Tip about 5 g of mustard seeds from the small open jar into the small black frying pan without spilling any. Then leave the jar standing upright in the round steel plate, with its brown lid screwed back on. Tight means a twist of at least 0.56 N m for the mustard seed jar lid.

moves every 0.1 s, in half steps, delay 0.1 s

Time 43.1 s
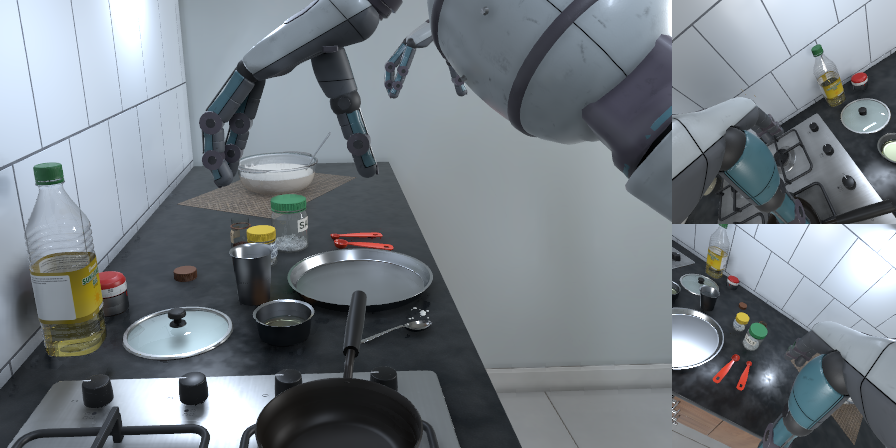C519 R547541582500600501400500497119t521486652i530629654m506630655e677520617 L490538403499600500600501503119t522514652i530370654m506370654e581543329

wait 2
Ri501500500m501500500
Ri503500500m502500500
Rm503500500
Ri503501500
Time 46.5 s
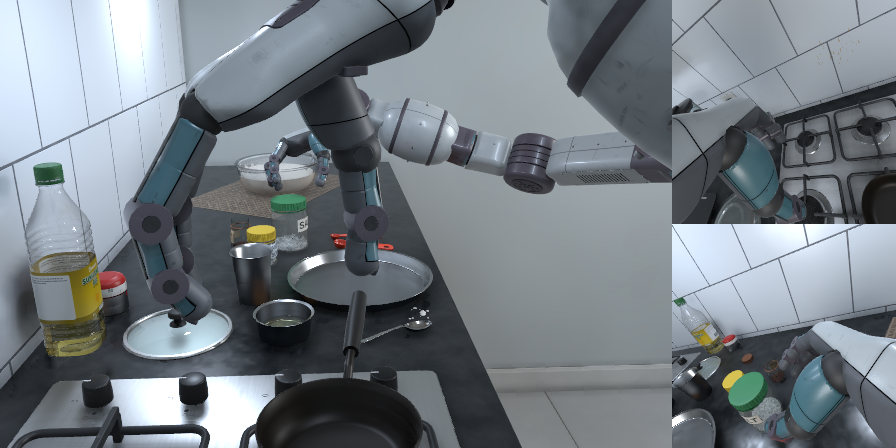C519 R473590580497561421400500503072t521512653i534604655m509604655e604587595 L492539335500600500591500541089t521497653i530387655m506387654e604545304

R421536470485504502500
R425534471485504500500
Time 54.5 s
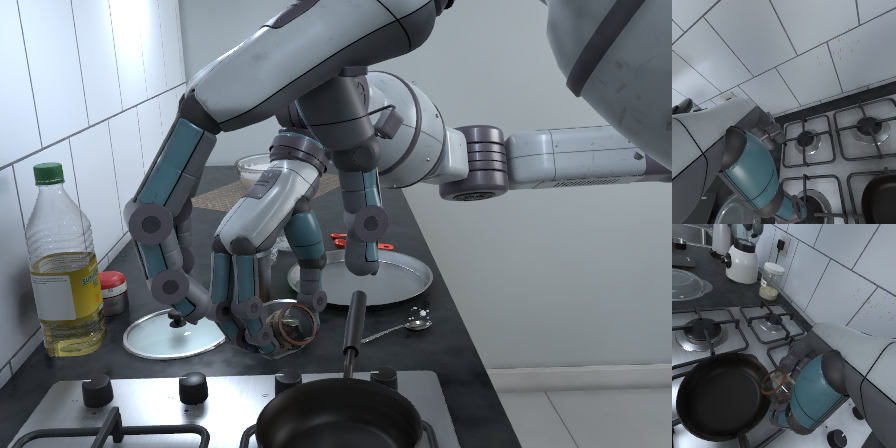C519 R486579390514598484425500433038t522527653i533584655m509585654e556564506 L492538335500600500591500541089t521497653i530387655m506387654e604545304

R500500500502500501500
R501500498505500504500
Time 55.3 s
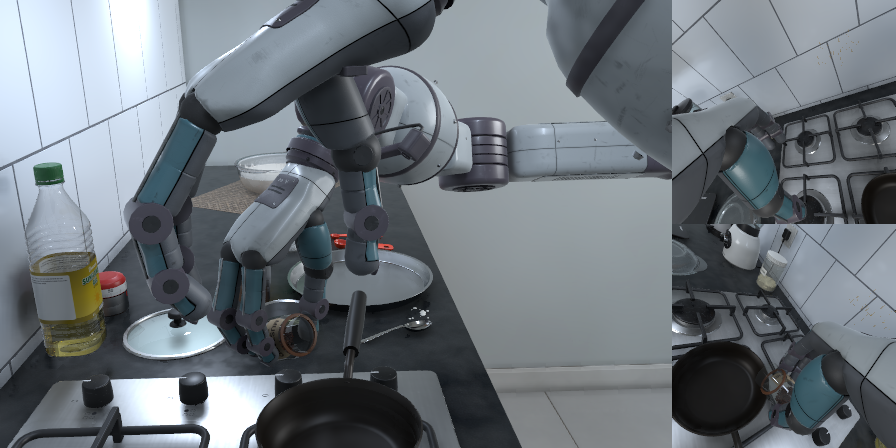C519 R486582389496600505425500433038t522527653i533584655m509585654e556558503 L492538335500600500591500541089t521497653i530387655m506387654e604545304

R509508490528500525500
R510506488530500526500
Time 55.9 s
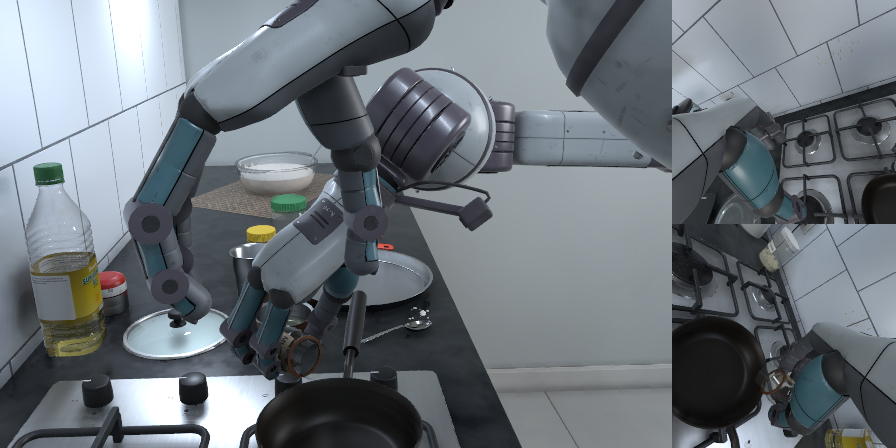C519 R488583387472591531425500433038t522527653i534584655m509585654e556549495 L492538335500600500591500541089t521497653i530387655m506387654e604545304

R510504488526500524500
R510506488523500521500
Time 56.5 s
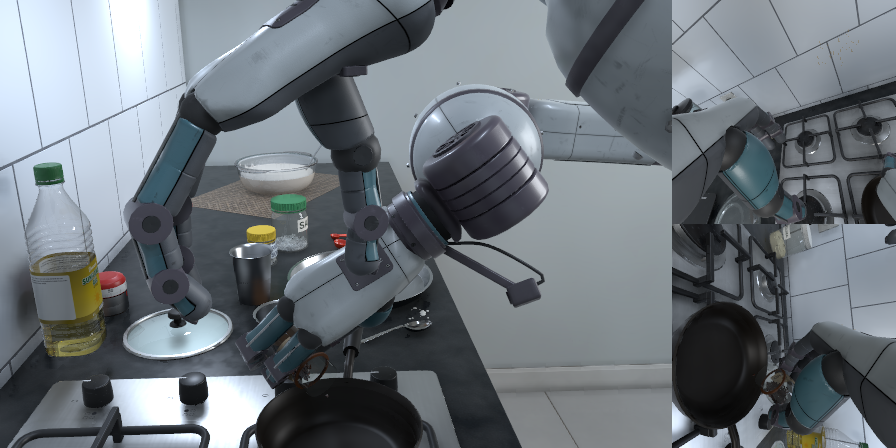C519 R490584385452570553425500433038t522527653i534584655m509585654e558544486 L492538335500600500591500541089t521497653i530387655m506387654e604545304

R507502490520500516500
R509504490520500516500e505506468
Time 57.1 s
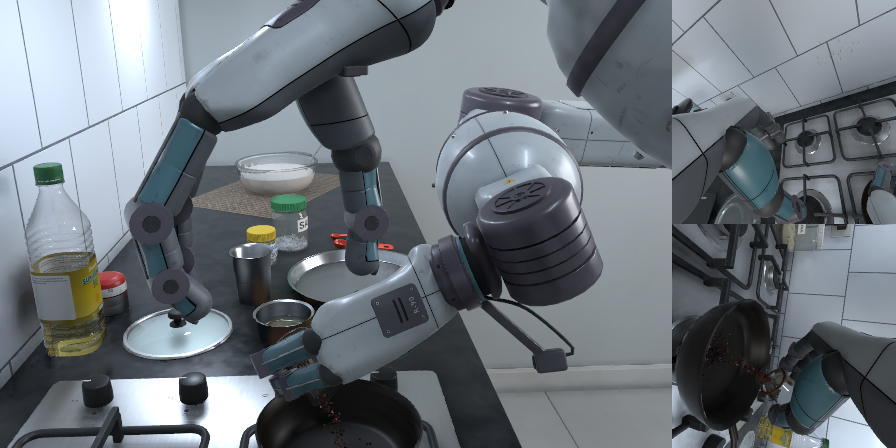C519 R492584382442549565425500433038t522527653i534584655m509585654e559546477 L492538335500600500591500541089t521497653i530387655m506387654e604545304

R505502497508500507500e501520490
hold
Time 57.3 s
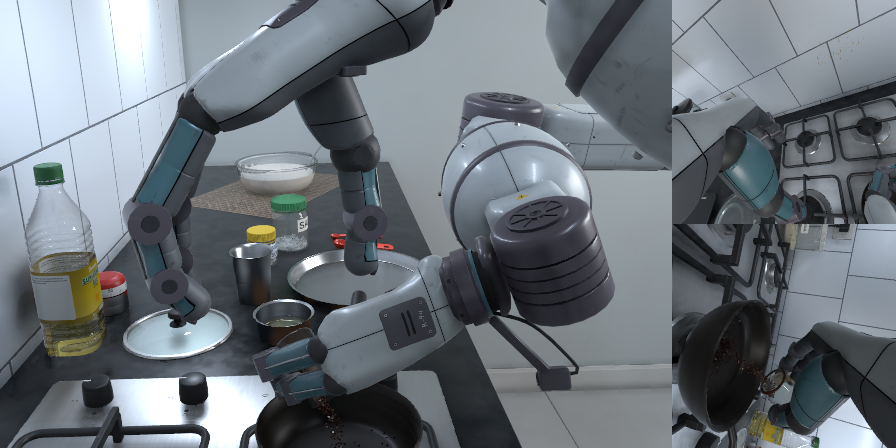C519 R493584382441546566425500433038t522527653i534584655m509585654e559548476 L492539335500600500591500541089t521497653i530387655m506387654e604545304

hold
hold
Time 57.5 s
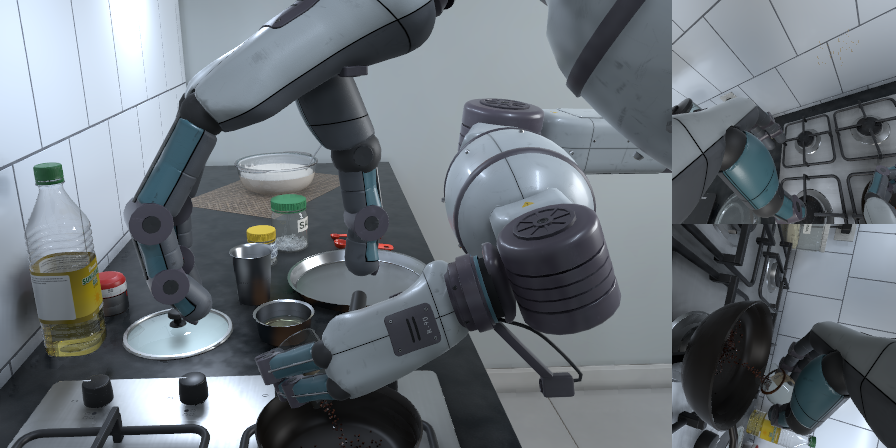C519 R492584382441545567425500433038t522527653i534584655m509585654e559549476 L492538335500600500591500541089t521497653i530387655m506387654e604545304

hold
hold
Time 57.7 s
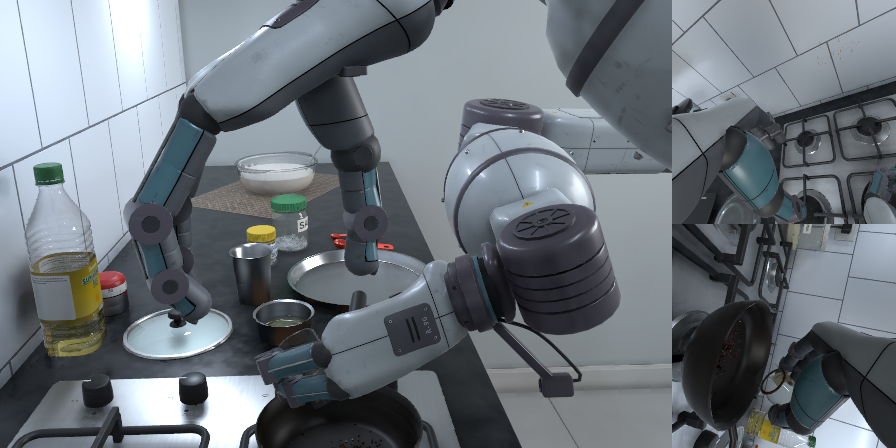C519 R493584382441545567425500433038t522527653i534584655m509585654e559549476 L492538335500600500591500541089t521497653i530387655m506387654e604545304

hold
hold
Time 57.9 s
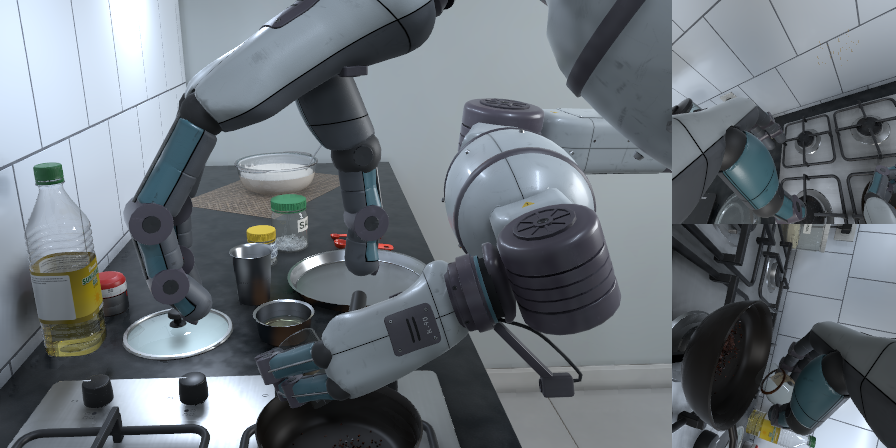C519 R493584382441545567425500433038t522527653i534584655m509585654e559549476 L492538335500600500591500541089t521497653i530387655m506387654e604545304

hold
hold
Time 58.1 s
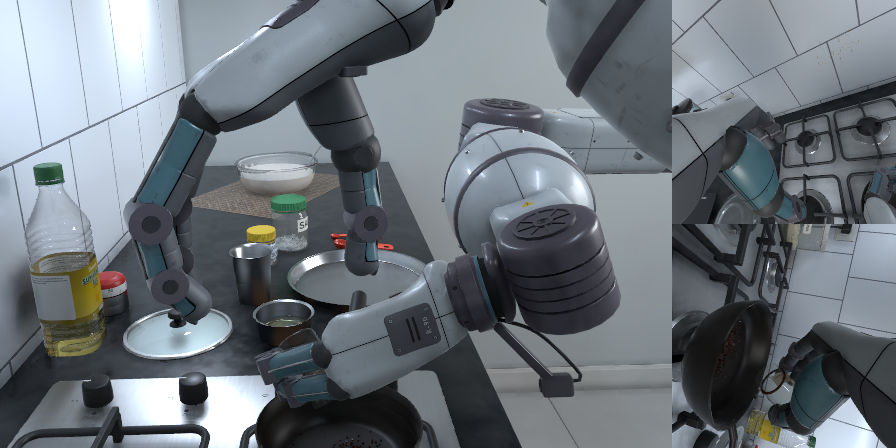C519 R492584382441545567425500433038t522527653i534584655m509585654e559549476 L492538335500600500591500541089t521497653i530387655m506387654e604545304

hold
R497496503493500494500
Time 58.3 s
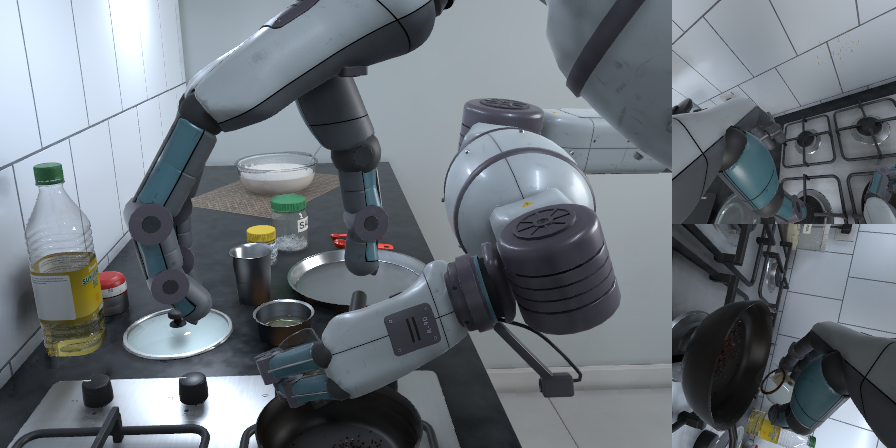C519 R493584382441545567425500433038t522527653i534584655m509585654e559549476 L492538335500600500591500541089t521497653i530387655m506387654e604545304

R494492507485500487500
R488486513473500477500
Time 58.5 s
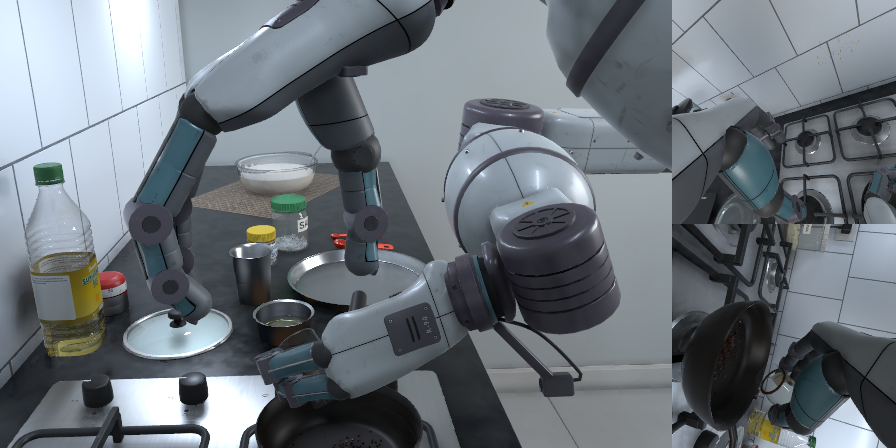C519 R492584382442549565425500433038t522527653i534584655m509585654e559549477 L492539335500600500591500541089t521497653i530387655m506387654e604545304

R484484518464500468500e490498549
R480480525457502462500e491486566
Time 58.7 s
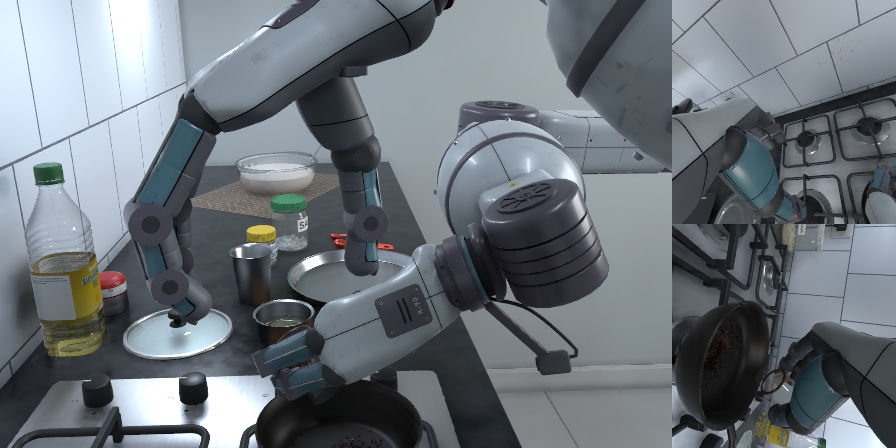C519 R491583384449563558425500433038t522527653i534584655m509585654e558550482 L492538335500600500591500541089t521497653i530387655m506387654e604545304

R482476532453502461500e490496570
R488468547453506469500e490514583
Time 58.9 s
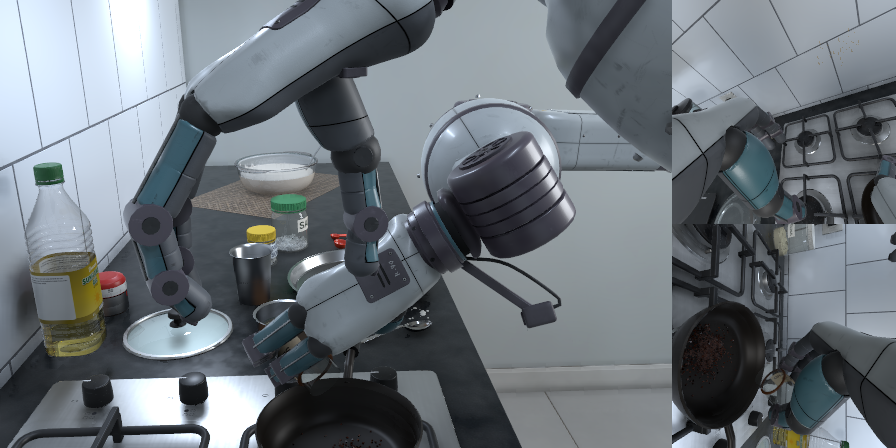C519 R490581385456574550425500434038t522527653i534584655m509585654e557548489 L492539335500600500591500541089t521497653i530387655m506387654e604545304

R495462565452510477500e491524600
R503454587456516487500
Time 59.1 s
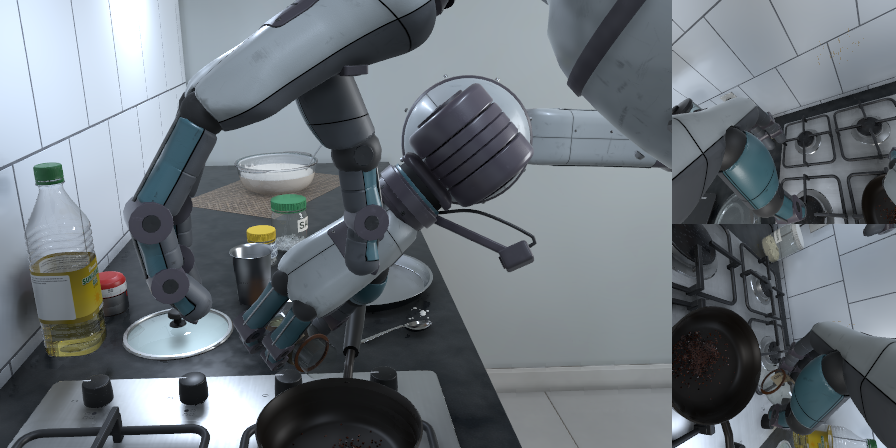C519 R489577391466588535423495437038t522527653i534584655m509585654e556551498 L492538335500600500591500541089t521497653i530387655m506387654e604545304

R511452603456522493500
R519462612457526498500e507552623
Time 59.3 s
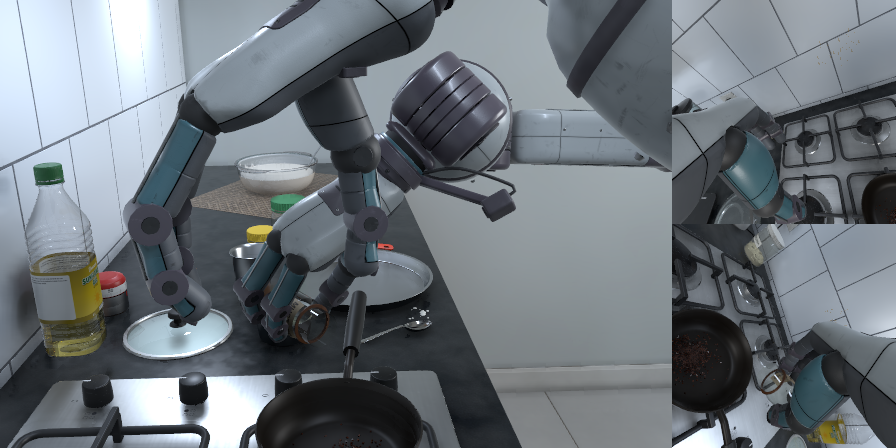C519 R491573401471593523418488444038t522527653i534584655m509585654e556554510 L492539335500600500591500541089t521497653i530387655m506387654e604545304

R519476618459526498500
R518490622459526498500
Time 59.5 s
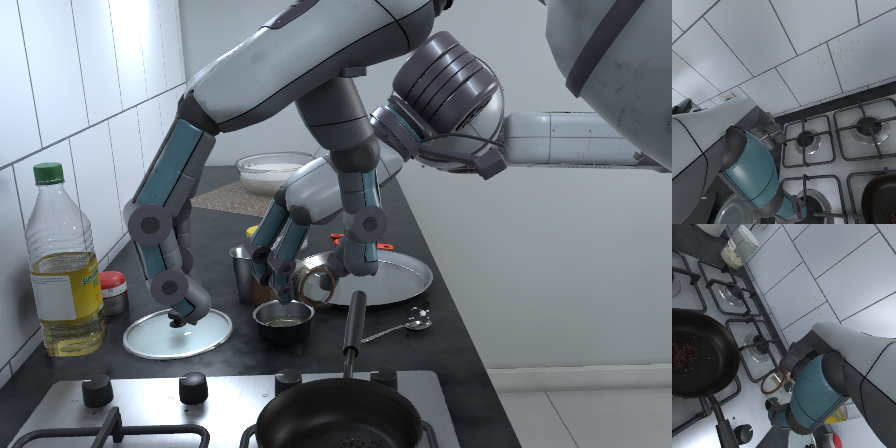C519 R492570409472595514415482451038t522527653i534584655m509585654e557560523 L492538335500600500591500541089t521497653i530387655m506387654e604545304

R517496624459526498500
R521502625459526496500e545564630
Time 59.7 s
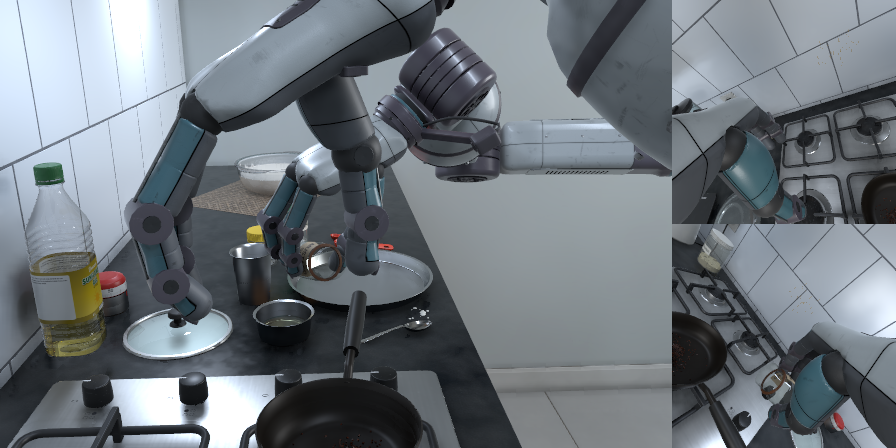C519 R495569424473596499410474465038t522527653i534584655m509585654e561567536 L492539335500600500591500541089t521497653i530387655m506387654e604545304

R521504625459526496500e553562624
R521502625459526498500e561558623
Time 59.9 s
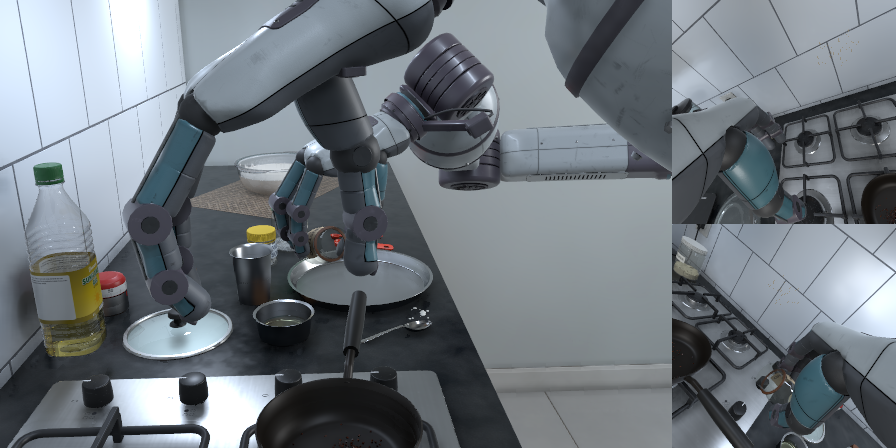C519 R496569433473596491408472474038t522527653i534584655m509585654e566573549 L492538335500600500591500541089t521497653i530387655m506387654e604545304

R522504623459526498500t501513498i500493498m499495499e569558619
R521504625459526498500e578554615
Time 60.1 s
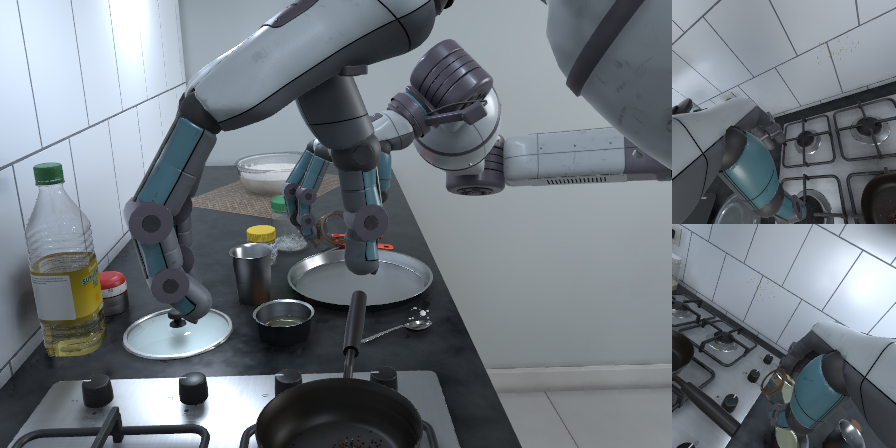C519 R499569445472594479406469486038t522527653i534584655m509585654e573579561 L492538335500600500591500541089t521497653i530387655m506387654e604545304

R521506625457526496500e586550611
R522506623457524496500
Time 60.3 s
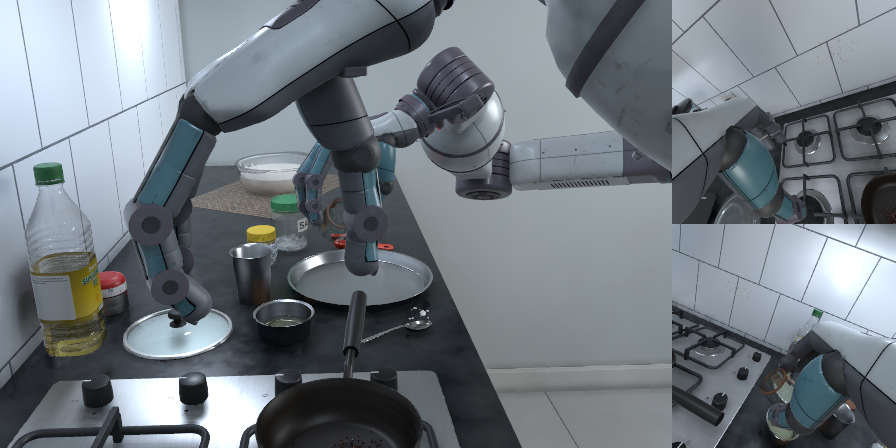C519 R501569460470589465405469503038t522527653i534584655m508585655e582584572 L492538335500600500591500541089t521497653i530387655m506387654e604545304

R522506621459524498500
R521508619459526498500
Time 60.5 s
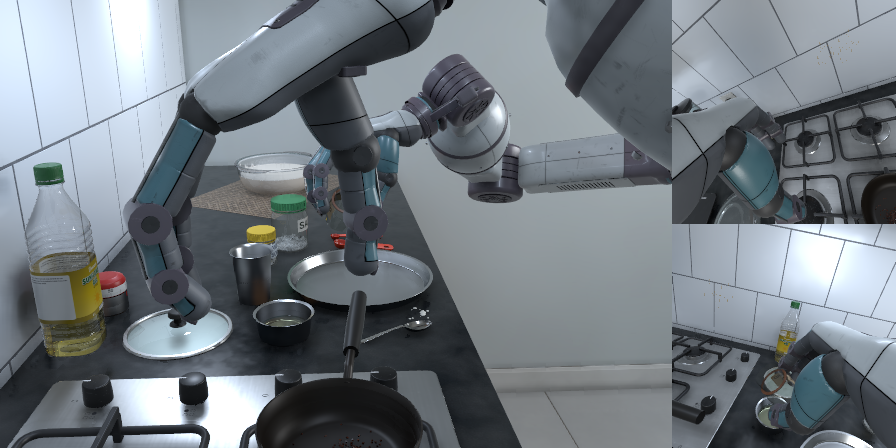C519 R503570468468585457405470512038t522527653i534584655m508585655e592589582 L492538335500600500591500541089t521497653i530387655m506387654e604545304

R519518616459526498500e611530590
R519540604459526498500e614528580
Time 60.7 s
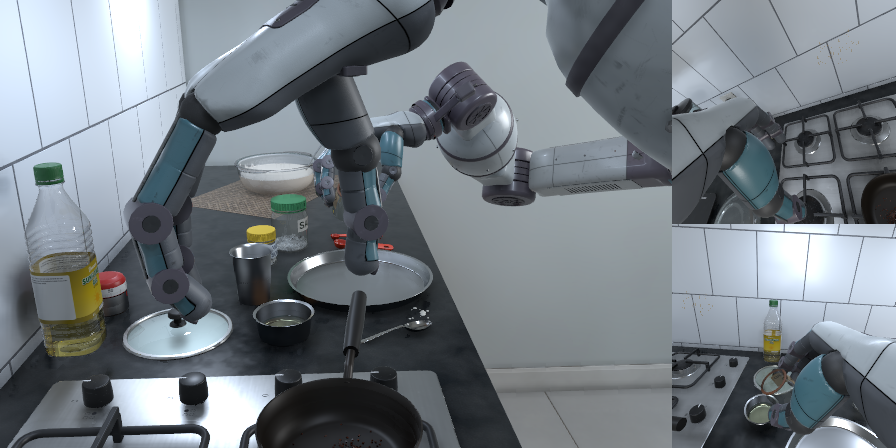C519 R506570483463576446407474528038t522527653i534584655m508585655e603593591 L492538335500600500591500541089t521497653i530387655m506387654e604545304

R517560591459526498500
R516582572461524499500
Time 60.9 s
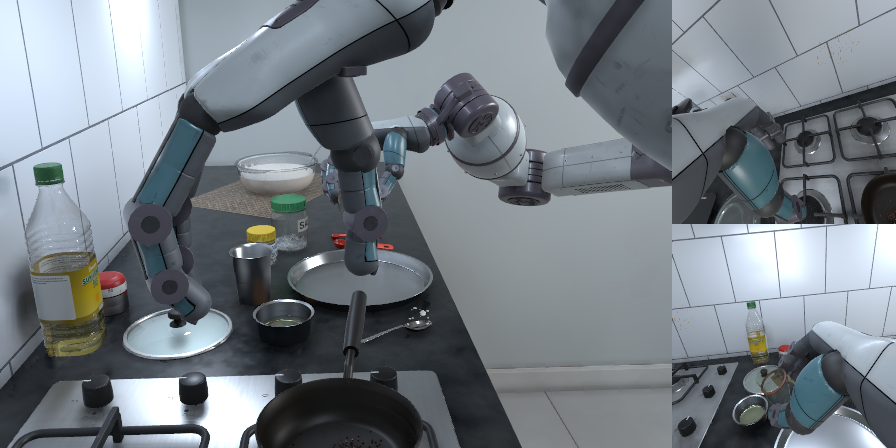C519 R507574490459570441410478537038t522527653i534584655m508585655e614596599 L492538335500600500591500541089t521497653i530387655m506387654e604545304

R511594562461522499500
R511600553463522497500
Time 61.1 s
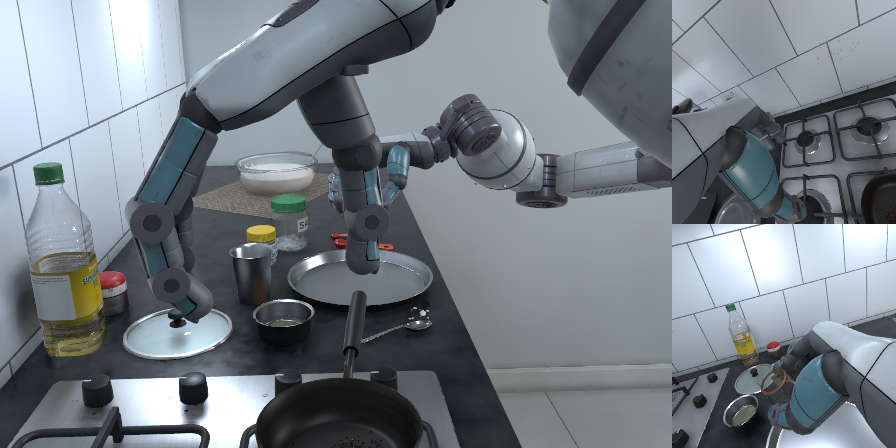C519 R509584498453559434414486549038t522527653i534584655m508585655e625601603 L492538335500600500591500541089t521497653i530387655m506387654e604545304

R510600551465522498500e588544520
R510596543471520500500e576540512
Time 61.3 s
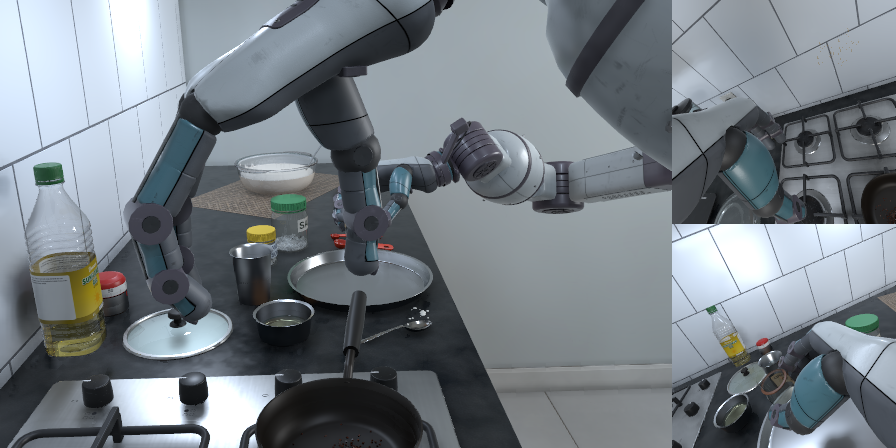C519 R509594503449551431418493556038t522527653i534584655m508585655e634605605 L492539335500600500591500541089t521497653i530387655m506387654e604545304

R507592531479514500500
R503578518487508500500
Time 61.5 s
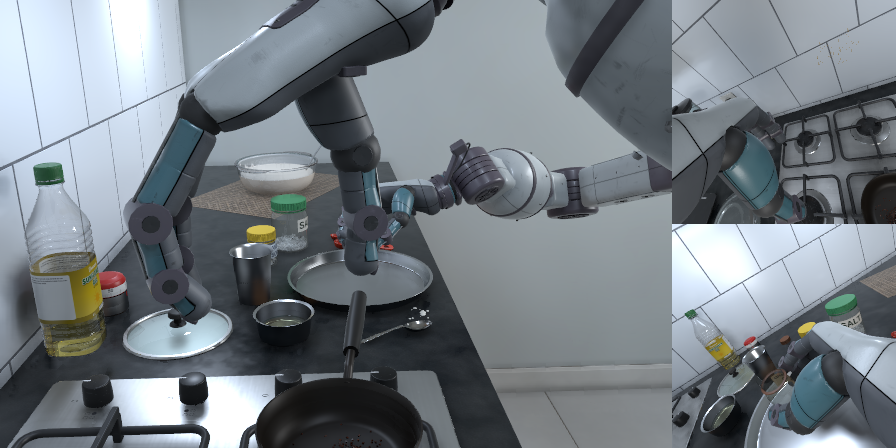C519 R510601506446546430420497560038t522527653i534584655m508585655e641609606 L492538335500600500591500541089t521497653i530387655m506387654e604545304

R500562506
R499540502498502499500
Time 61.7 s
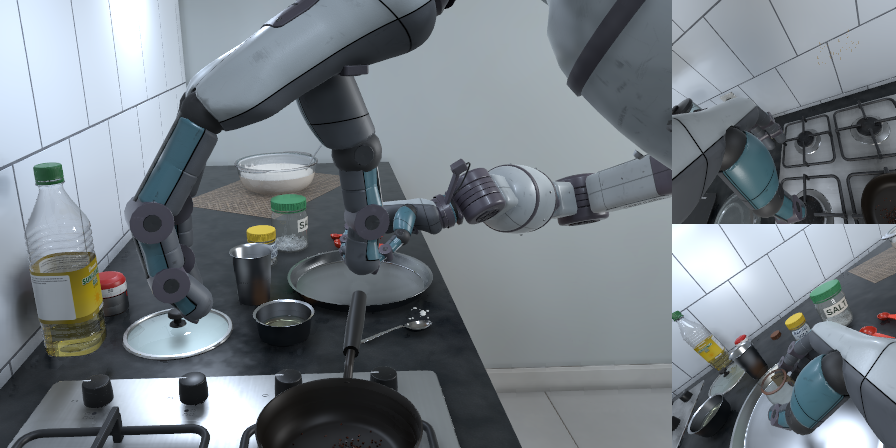C519 R510608508444543429421499562038t522527653i534584655m508585655e644613605 L492538335500600500591500541089t521497653i530387655m506387654e604545304

R500524500
R500512500
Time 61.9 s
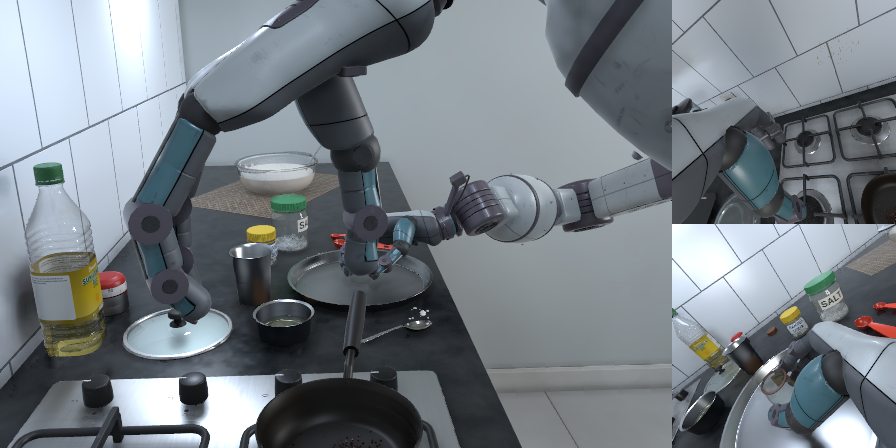C519 R510612508444543429422500562038t522527653i534584655m508585655e645614604 L492538335500600500591500541089t521497653i530387655m506387654e604545304

hold
hold
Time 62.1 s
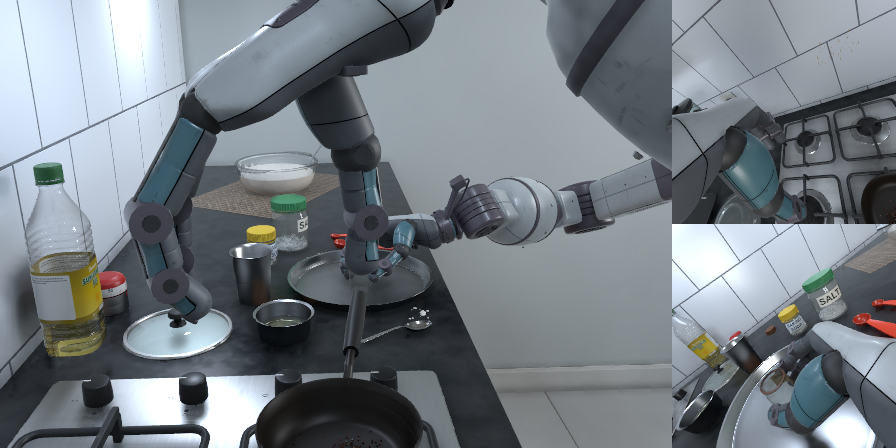C519 R510612508444543429422500562038t523527653i534584655m509585655e645614604 L492538335500600500591500541089t521497653i530387655m506387654e604545304

Rt500512498 L499502504t500501500i500501500
Rt500506499i499497499m500498499 L502506515503500503500t500497500i500504500m500504500
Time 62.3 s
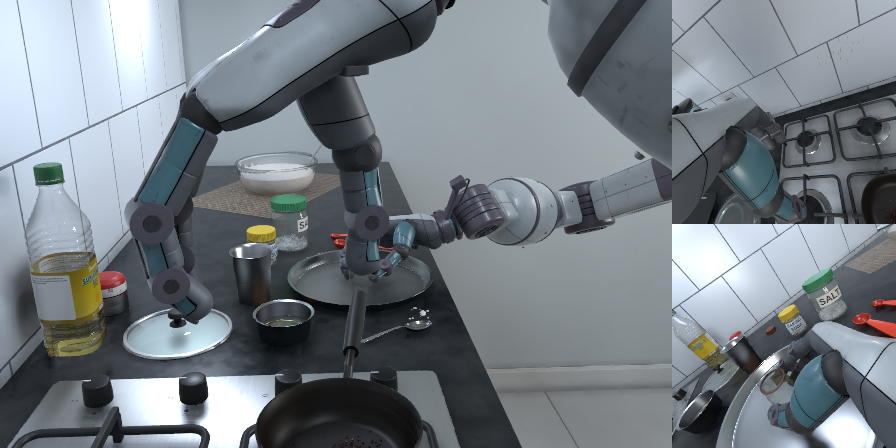C519 R510612508444543429422500562038t523527653i534584655m509585654e645614604 L492539336500600500591500541089t521497653i530387654m506387654e604545304

R500504500t499500500i500501500m500500501 L505510533505500504500t500496500i500505500m500505500
Rt500499500m500501500 L510520557511498505500i500506500m500505500
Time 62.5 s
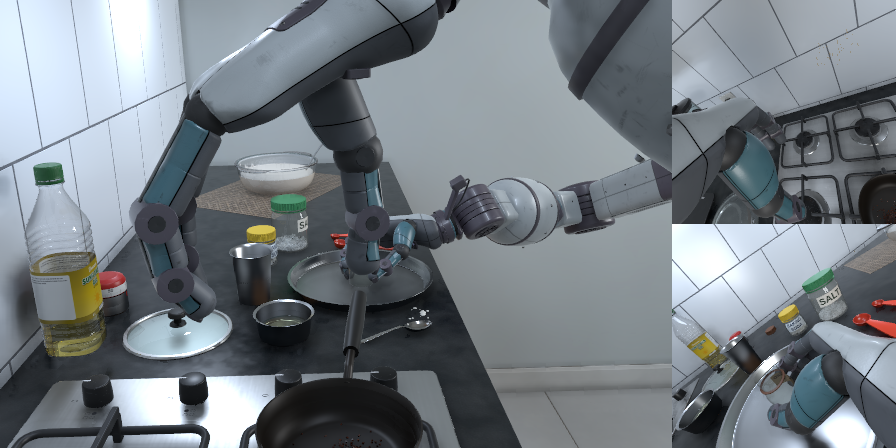C519 R510612508444543429422500562040t523526653i534585655m509586655e645614604 L493540340498600502591501541083t521494653i530391654m506391654e605546304

Rm500501500 L513526581515498506500t500496500i500505500m500505500
Rt500499500i500501500m500501500 L517532597518498510500t500496500i500504500m500504500
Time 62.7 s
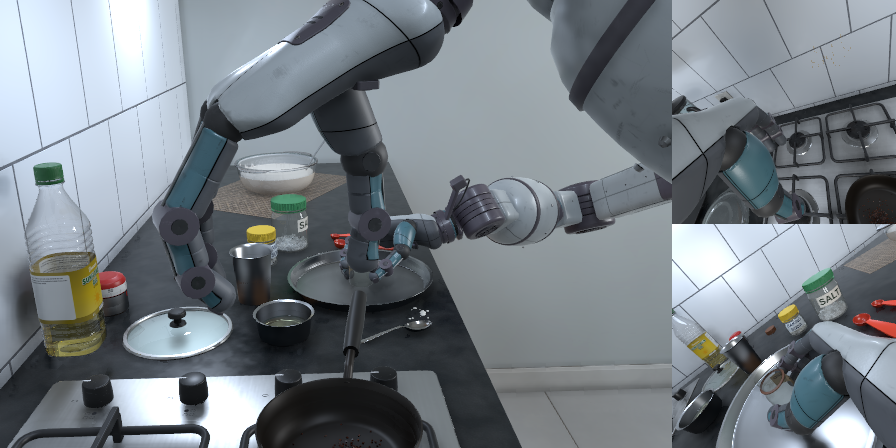C519 R510612508444543429422500562041t523525653i535586655m509586654e645614604 L494542346496600506591501542079t521493653i530394654m506393654e604549304

R500502500t500499500i500502500m500502500 L519534604518498510500e501524498
R503494505t500495500i500506500m499507500 L520536606520498510500t500499500m500501500
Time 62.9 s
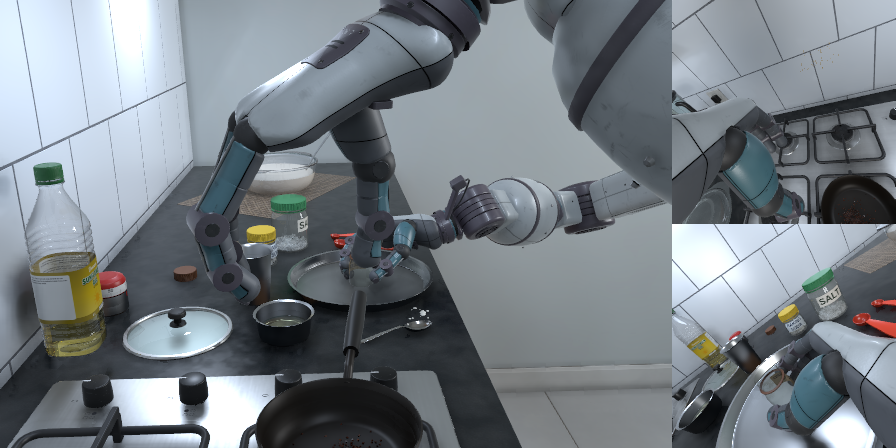C519 R510612508444543429422500562043t523524653i535587655m509587654e645614604 L496546359491599514590502543074t521490653i530396654m506395654e604552303

R507484511t499492500i500510500m499512500 L520536606521498508500t500495500i500505500m500502500
R513464520502498499500t499491500i499512500m500513500e508456528 L519538606521498508500t500498500i501500500m500501500
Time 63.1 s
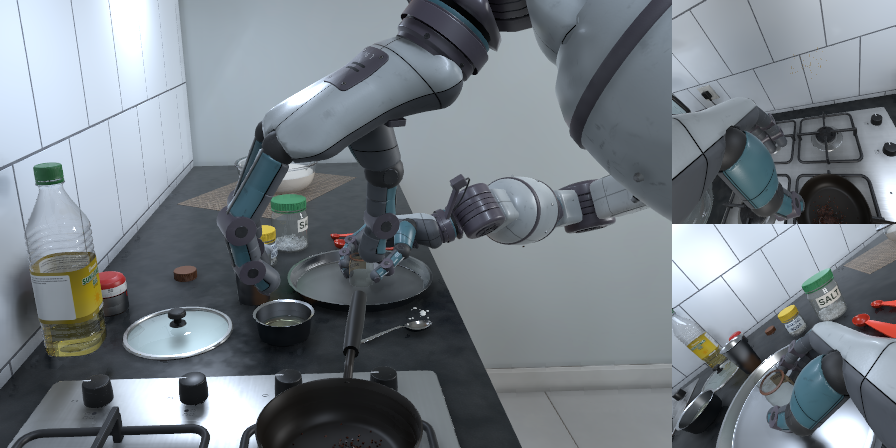C519 R511611509444543429422500562052t522520654i535592655m508593654e646613605 L497549368488598519590502543073t521489653i530397654m506395655e604555304

R513448527504496499500m501508500e508434536 L519534606520498510500t500497500i500502500m500502500
R500428527511492499500t500498500e493418538 L520534606520498510500t500501500i500498500m500499500
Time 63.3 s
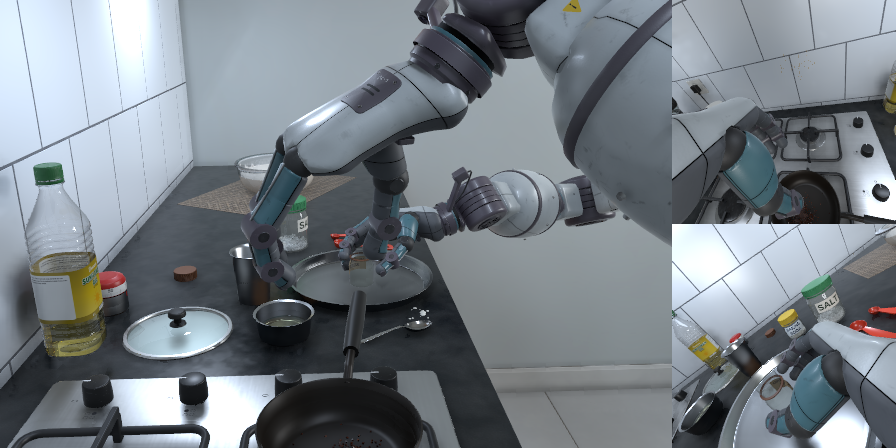C519 R512606511445544429421499561064t522515654i534599655m509600654e647607608 L499552379485596525590503544070t521488653i530397654m506396655e603558305

R484414520518486497500e472422525 L520536606520498510500
R460404515525480495500t500501500e447454503 L519538606521500508500m500499500
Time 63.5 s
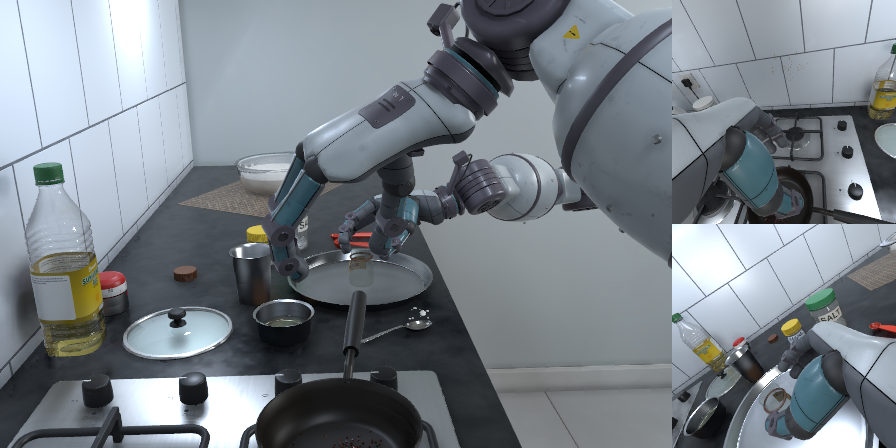C519 R511598513448549430418496558065t522515653i534600655m509601654e644599611 L501556390481593531589503545071t521488653i530397654m506396655e601561306

R443404508531476495500e422494475 L517538605521500508500i500499500
R428416504533472495500e402526452 L519538606521498508500
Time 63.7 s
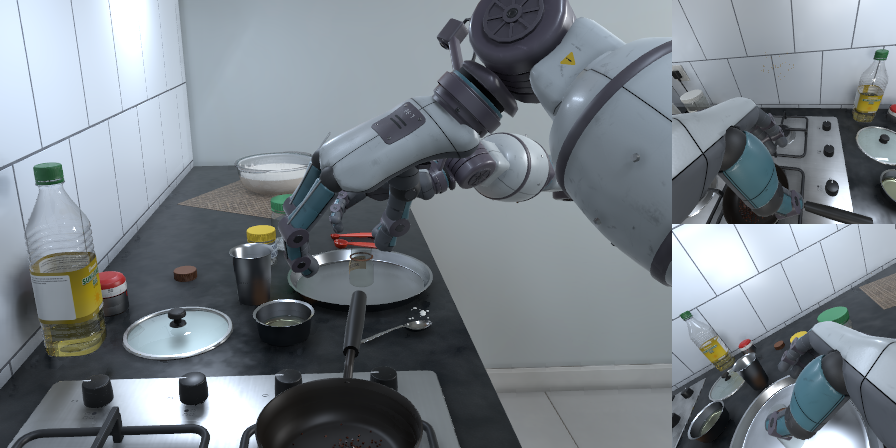C519 R506589515455557431414493551065t522516653i534600655m509601654e637598609 L503559401478590538589502546072t521488653i530396654m506396654e599565308

R418434503533472495500e388534435 L518536608520498510500
R405460505533472495500e386516435 L519538606520498510500
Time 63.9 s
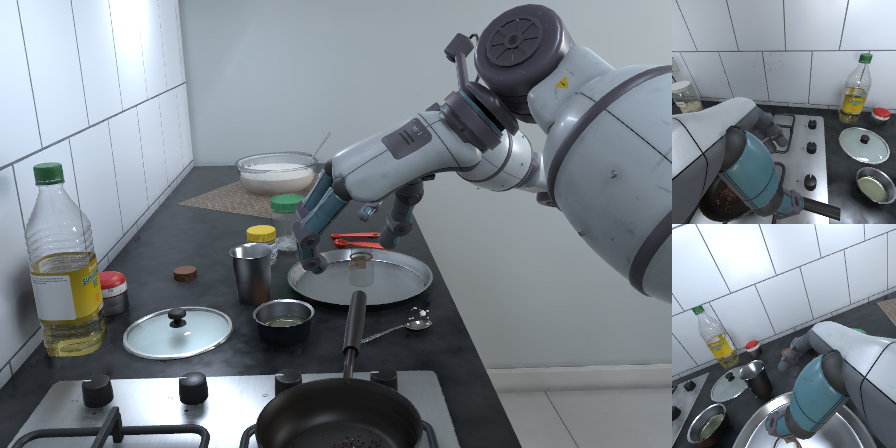C519 R496581515465567435408489538064t522516653i534600655m509601654e626601603 L505564415474585545588502547072t521488653i530396654m506396654e596568311

R394480506534474498500 L519538606520498510500e471538535
R386492505534474498500 L519538606520498510500e470540539
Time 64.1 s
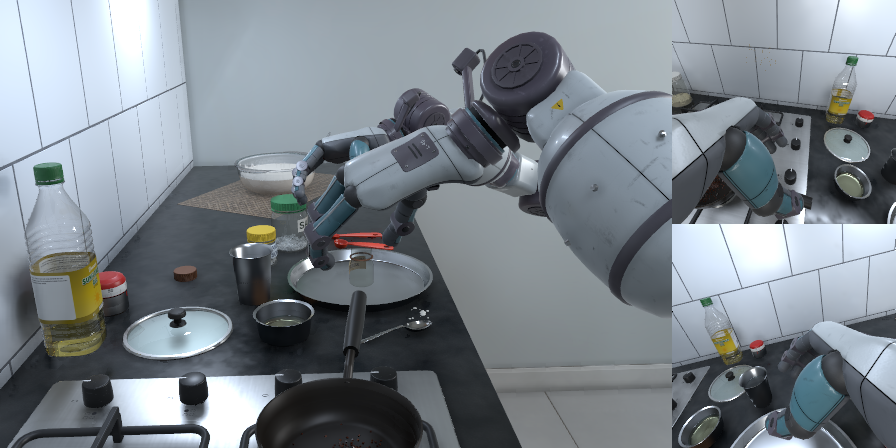C519 R488580516470573439406487530064t522516653i534600655m509601654e614600597 L507566423471582549588502547072t521488653i530396654m506396654e593572315

R383496507534474498500 L520536606520498510500e468544545
R383496507534474498500 L520538606520498510500e465550554
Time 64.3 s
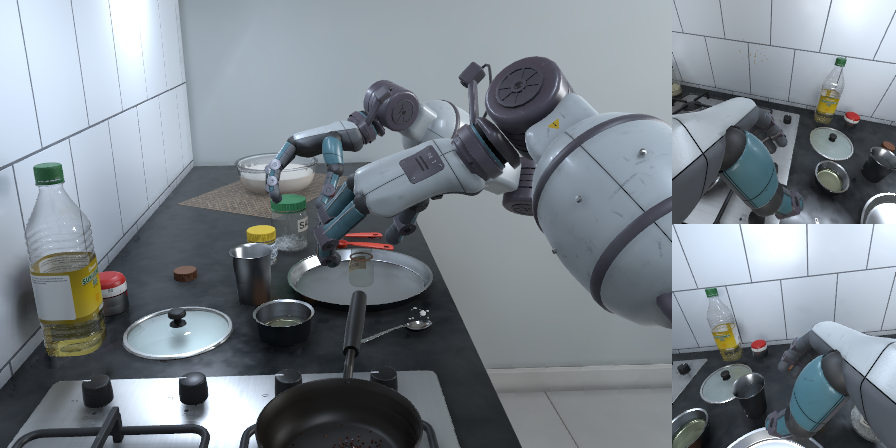C519 R474579517479582447402485516064t522516653i534600655m509601654e603596591 L509571437467577555587502549072t521488653i530396654m506396654e590576320

R383498507534476498500 L520540606520498510500e466552557
R383500507535476496500 L519544604520498510500e470556558
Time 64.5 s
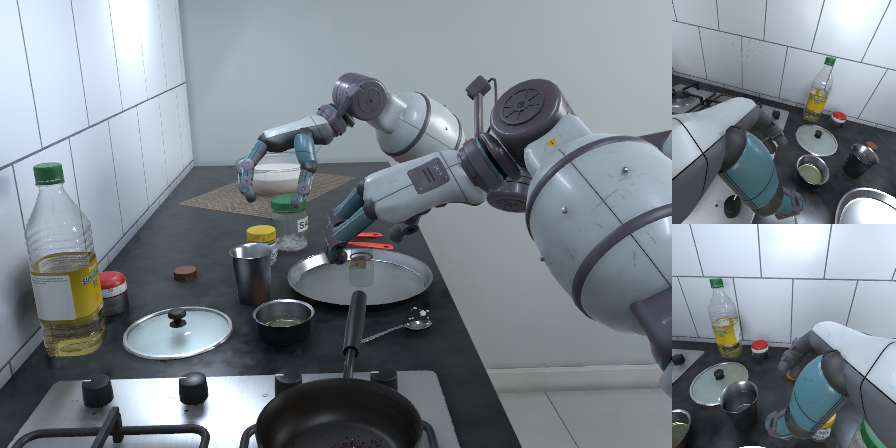C519 R462579518485588455401486505064t522516653i534600655m509601654e593591583 L511575448464571560587502549072t521488653i530396654m506396654e586582325

R383502507534476498500 L520550602520498510500e475564562
R390510505534476498500 L518556599520498510500e481572563
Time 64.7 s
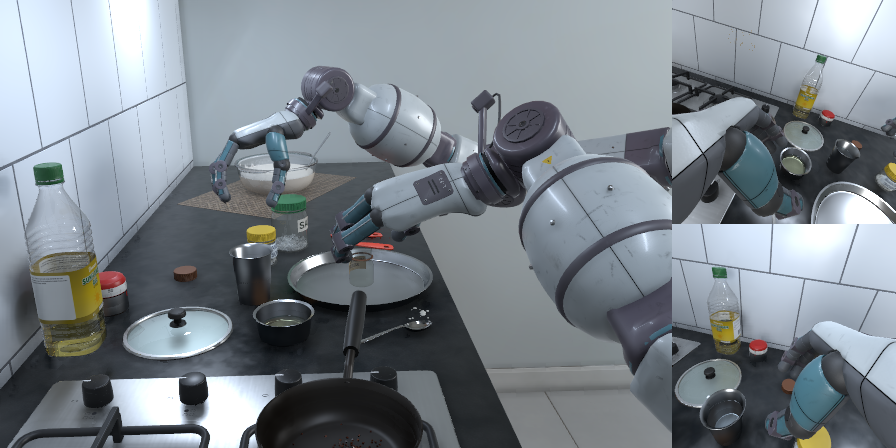C519 R451579519490593463401487494064t522516653i534600655m509601654e583584574 L513579458461566564586501550072t521488653i530396654m506396654e583587332

R396522505536476498500 L517558597520498510500e484574566
R409546504536476498500 L517560597520498510500e488576567
